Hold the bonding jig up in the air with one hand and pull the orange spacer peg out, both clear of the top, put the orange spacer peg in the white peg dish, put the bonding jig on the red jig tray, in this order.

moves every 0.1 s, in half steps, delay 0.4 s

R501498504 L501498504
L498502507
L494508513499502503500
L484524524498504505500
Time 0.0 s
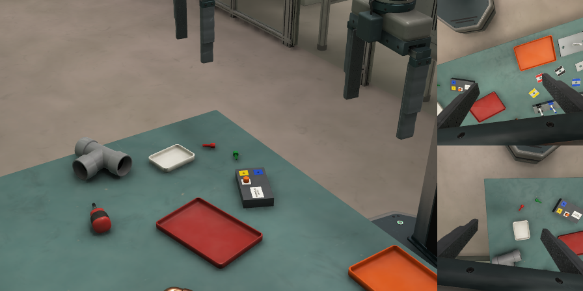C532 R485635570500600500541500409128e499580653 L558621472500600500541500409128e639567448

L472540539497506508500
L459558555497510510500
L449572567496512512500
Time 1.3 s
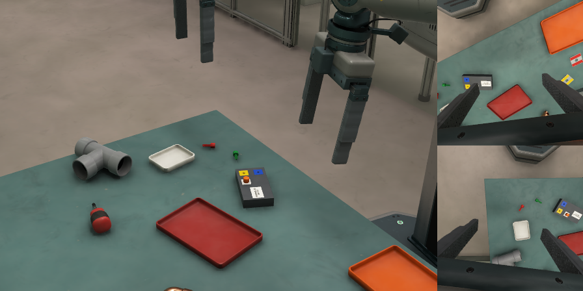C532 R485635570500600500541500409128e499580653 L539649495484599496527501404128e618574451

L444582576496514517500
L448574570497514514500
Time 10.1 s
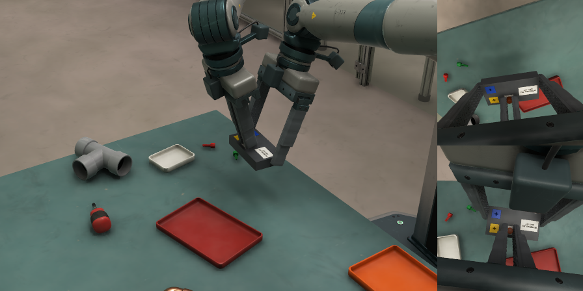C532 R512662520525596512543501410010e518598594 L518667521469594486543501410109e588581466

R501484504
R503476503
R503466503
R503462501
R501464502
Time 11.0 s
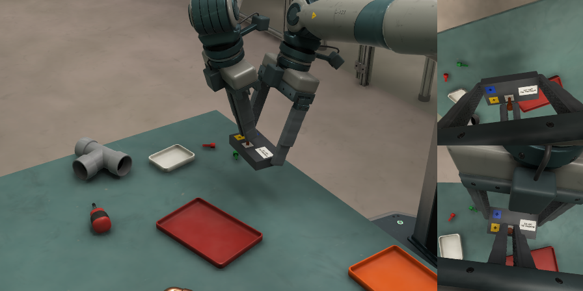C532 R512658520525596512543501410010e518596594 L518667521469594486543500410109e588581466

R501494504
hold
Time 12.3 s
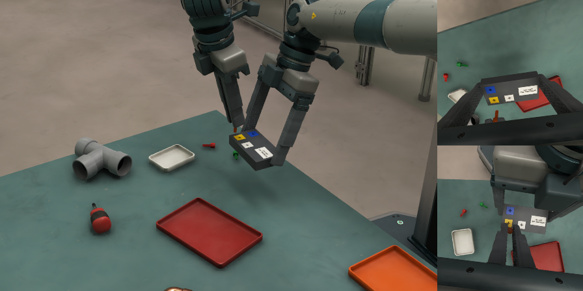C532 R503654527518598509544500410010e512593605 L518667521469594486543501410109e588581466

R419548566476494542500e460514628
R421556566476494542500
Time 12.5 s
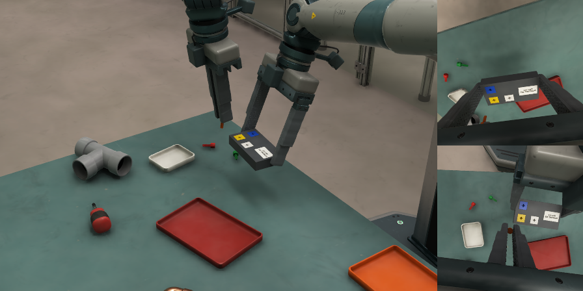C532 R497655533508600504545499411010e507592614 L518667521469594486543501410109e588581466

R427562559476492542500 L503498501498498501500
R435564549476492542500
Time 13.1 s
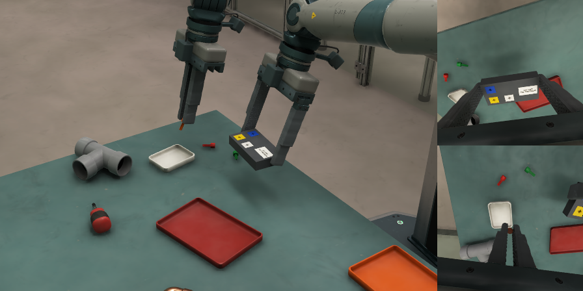C532 R478667547475595484550499414010e498596643 L518667521469594485544500410109e588581466

R494552496477494539500
R496546495479494534500 L503498501
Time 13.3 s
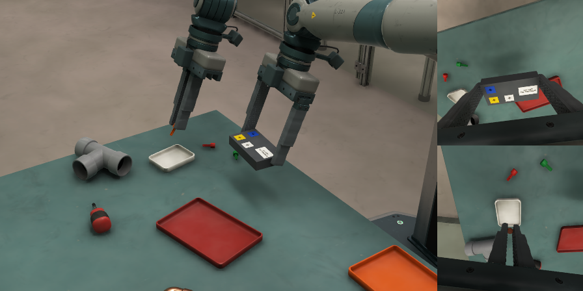C532 R474672549465591477552499415010e497599649 L518667521469594485544500410109e588581466

R499540496482494526500
R499534498488496520500
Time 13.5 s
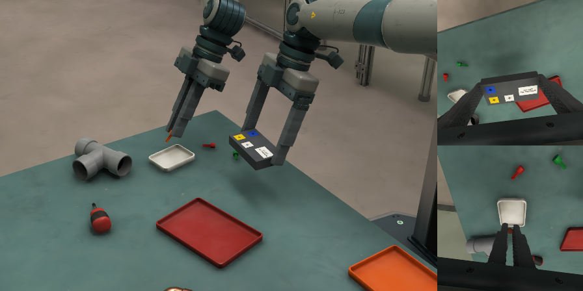C532 R473677549455584471553499415010e497604652 L518667521469594485544500410109e588581466

R500526500492498512500
R502518499
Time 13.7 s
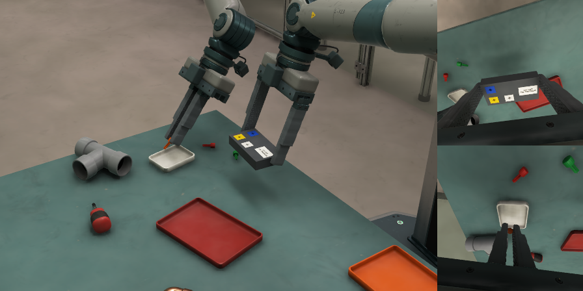C532 R472681549447578465555500416010e497609654 L518667521469594485544500410109e588581466

hold
R503504501501500502510
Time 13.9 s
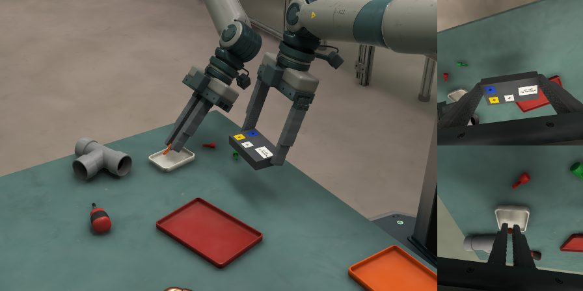C532 R472684549443573462556500417010e498613656 L518667521469594485544500410109e588581466

hold
R501498502500500500500
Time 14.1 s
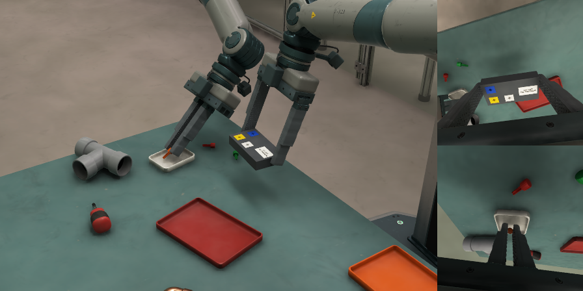C532 R472686548442571460556500417010e498616656 L518667521469594485544500410109e588581466

hold
hold
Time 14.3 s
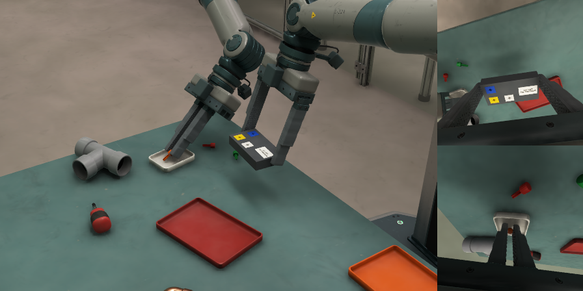C532 R472687548441571460556500417021e498616656 L518667521469594485544500410109e588581466

hold
R502498499
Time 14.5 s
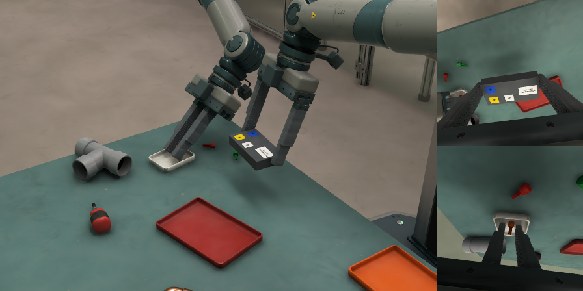C532 R472687548441571460556500417020e498616656 L518667521469594485544500410109e588581466

hold
R502492499 L499498496
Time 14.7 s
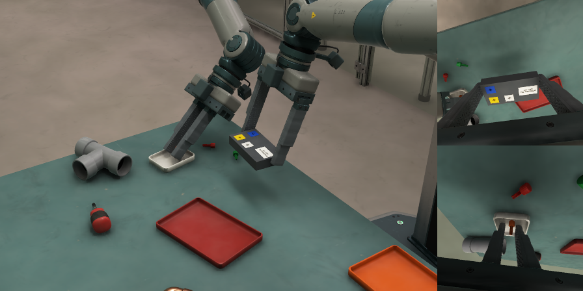C532 R472687549442571460556500417020e498616656 L518667521469594485544500410109e588581466

R503484501 L493502488500496500500
R503464501 L483508472500492500500
R503440503 L468516452500486500500
R507416512 L453524430498480501500
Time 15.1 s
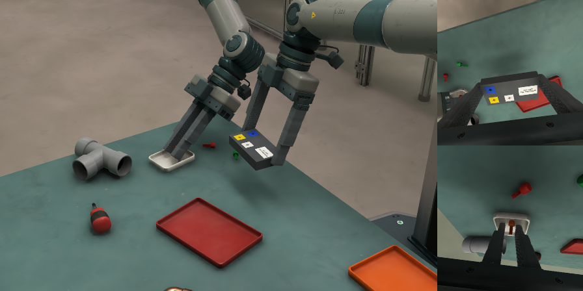C532 R472687548442571460556500417020e498616656 L518667521469594485544500410109e588581466

R512398530 L440530414499474503500e492528501
R521394554 L433532402499470503500e492528501
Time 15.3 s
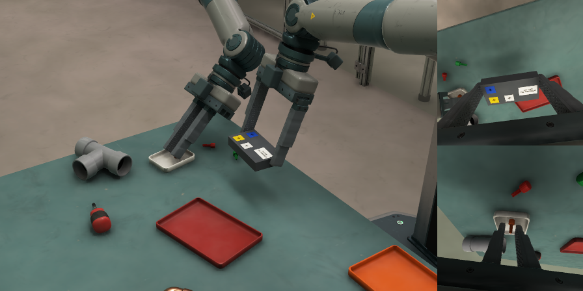C532 R472685548441571460556500417020e498615656 L517667520470594485545500411109e588582466

R529406579 L429534397499468503500e487530505
R534430586 L432536398499470503500e480534510
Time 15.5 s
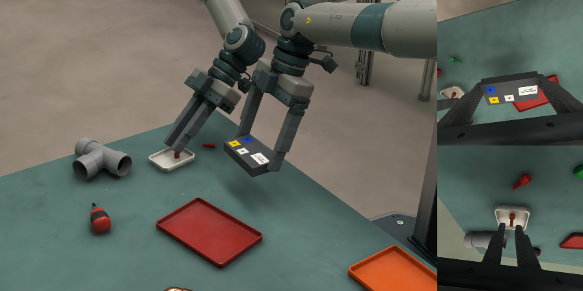C532 R472679549441571460556500417020e497612657 L513669515471594483549500413109e588584465

R529456574 L437538405497472503500
R521476552 L447540420497478503500
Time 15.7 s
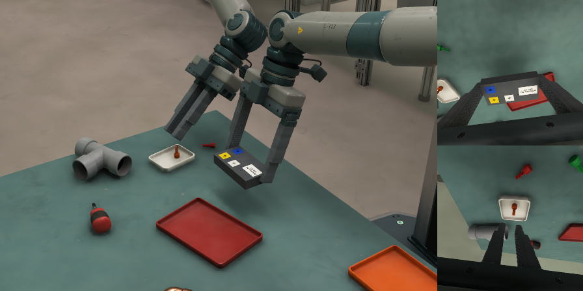C532 R473671552441571460556500417020e497606661 L508672508472594481556500417109e587586465

L461544440497484503500
L475544463499490503500
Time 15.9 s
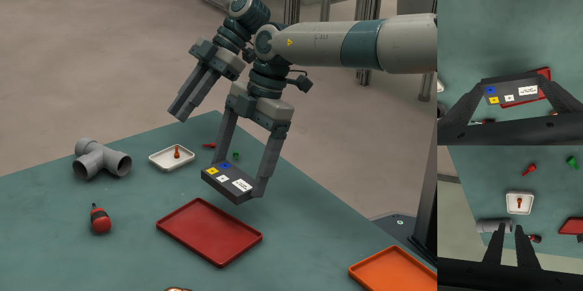C532 R476664558441570460556500417020e497602667 L502675500474594479563500422109e586588465

L489544483
L497536493
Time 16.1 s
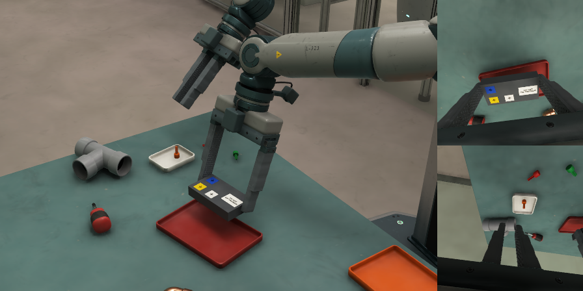C532 R478662563441570460556500417020e498601672 L498678493475594477568500427109e585591466

L501526497
L500514500
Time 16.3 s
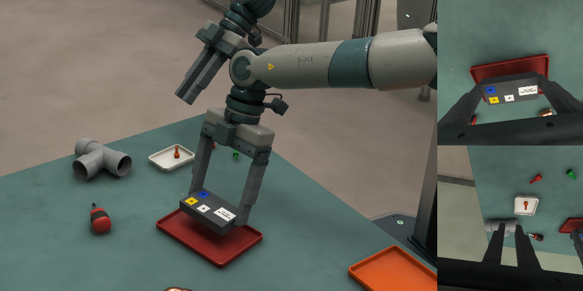C532 R478662565442571460556500417020e498600673 L495682489475594475571500429109e584594467

R503498501
L503502501500500500513
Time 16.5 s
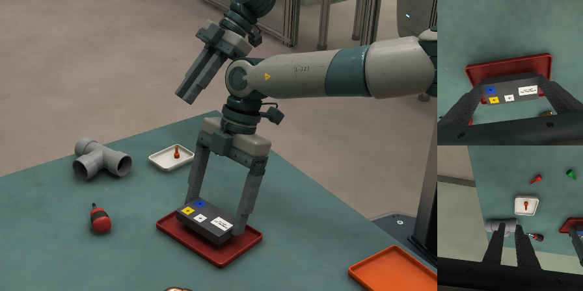C532 R478662565442571460556500417020e498600673 L494686488475594475571500430109e583596467

L503500501
hold
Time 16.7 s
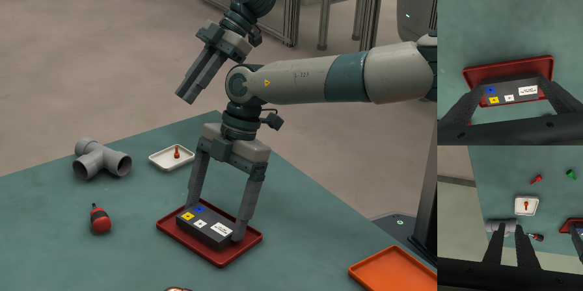C532 R478662565442571460556500417020e498600673 L494687488475594475571501430109e583597467

hold
hold
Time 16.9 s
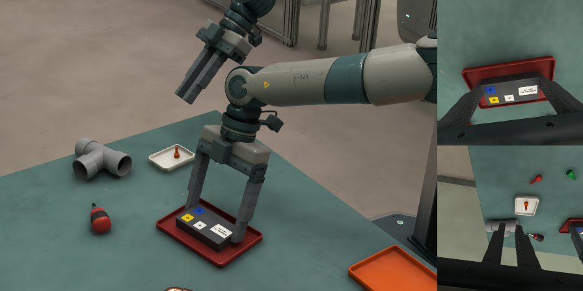C532 R478662565442571460556500417020e498600673 L494688488475594475571501430123e583597467

hold
hold
hold
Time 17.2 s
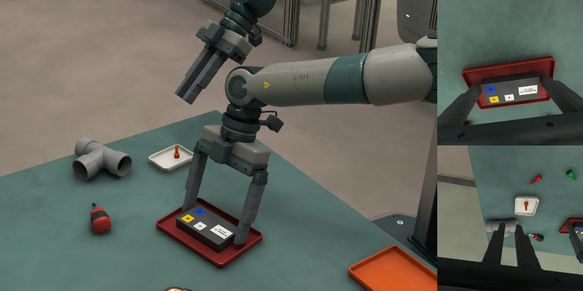C532 R478662565442571460556500417020e498600673 L494688488475594475571501430122e583598467

R504498499
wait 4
L502488499
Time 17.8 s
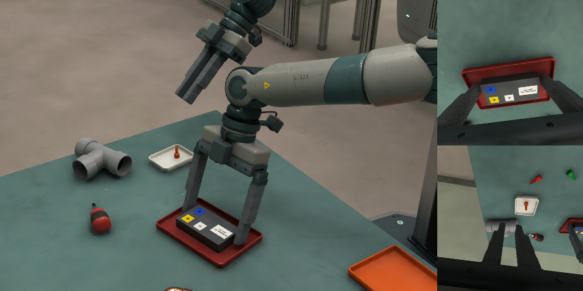C532 R478662565442571460556500417020e498600673 L494688488475594475571500430122e583598467

L504474499
L504450499e499468503
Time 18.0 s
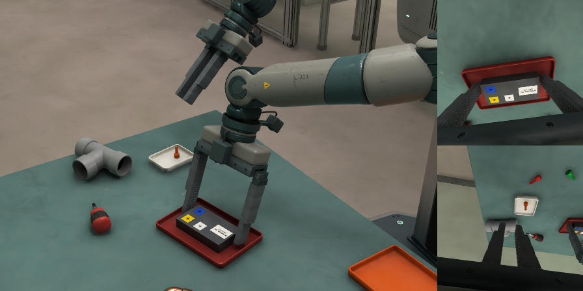C532 R478662565442571460556500417020e498600673 L494688488475594475571501430122e583598467

L508428499e507458497
L521404494e518444491
L542392486
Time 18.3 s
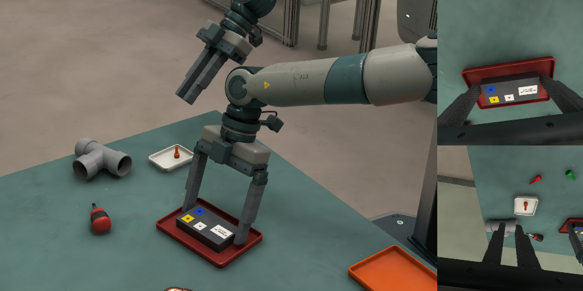C532 R478662565442571460556500417020e498600673 L494687488475594475571500430122e583597467

L566398476
L586416468
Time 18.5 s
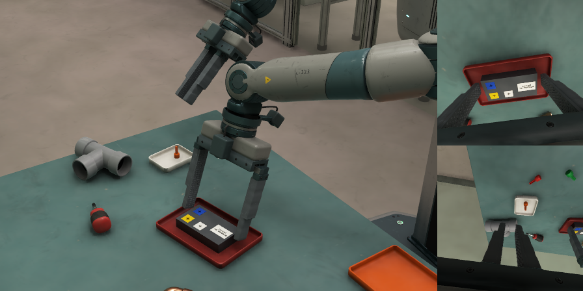C532 R478662565442571460556500417020e498600673 L494682487475594475571501430122e584594467

L583444470
L566468476
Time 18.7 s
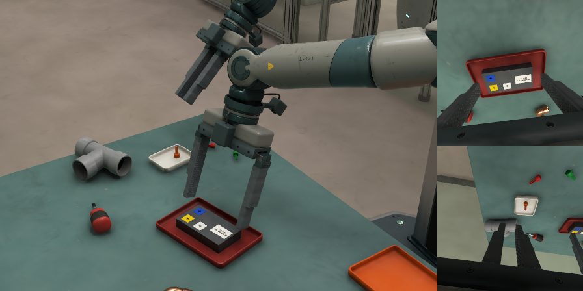C532 R478662565442571460556500417020e498600673 L496674487475593475571501430122e587589465

L540484486
hold
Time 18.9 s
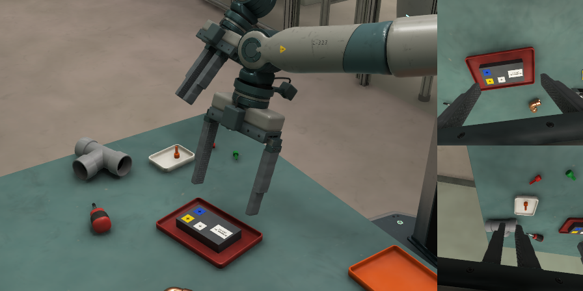C532 R478662565442571460556500417020e498600673 L501668485474593475571501430122e590586463

hold
hold
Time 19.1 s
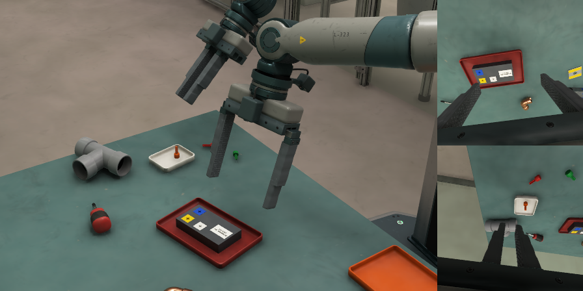C532 R479662565442571460556500417020e498600673 L509664482474593475571501430122e599583458

hold
hold
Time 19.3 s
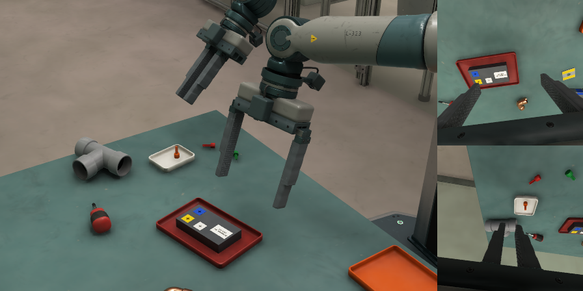C532 R478662565442571460556500417020e498600673 L510663481474593475571501430122e600583457

hold
hold
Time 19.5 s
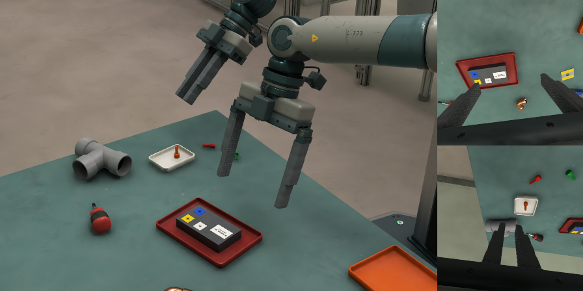C532 R478662565442571460556500417020e498600673 L511663481475594475571501430122e601583457

hold
hold
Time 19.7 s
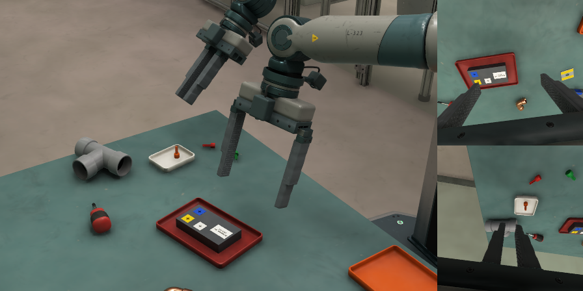C532 R478662565442571460556500417020e498600673 L511663481475594475571501430122e601583457

hold
hold
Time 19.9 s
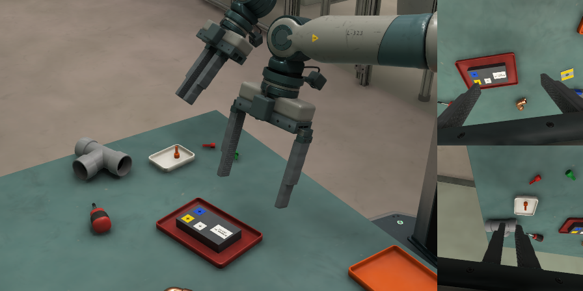C532 R478662565442571460556500417020e498600673 L511663481475594475571501430122e601583457

hold
hold
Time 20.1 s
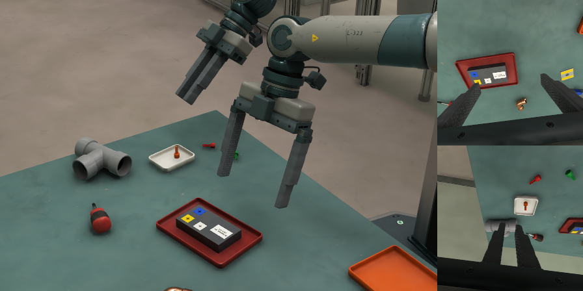C532 R478662565442571460556500417020e498600673 L511663481475594475571501430122e601583457

done
